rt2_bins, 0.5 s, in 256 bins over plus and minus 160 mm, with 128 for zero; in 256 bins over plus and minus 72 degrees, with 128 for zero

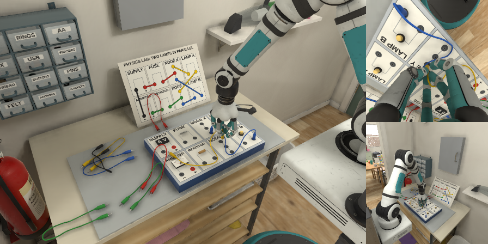R 467 152 112, -1 -5 -100, 17 98 -5, 2, tips 0 -8 147, 23 -8 146, 4 9 147, -6 8 148, -12 -3 148. Base. Camera -129 710 811, 66 -41 -63, -52 -85 1

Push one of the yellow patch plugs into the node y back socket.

0 129 129 124 128 128 128 255 128 128 128 128 128 128 128 128 128 128 128 128 128 128 128 128 128 128
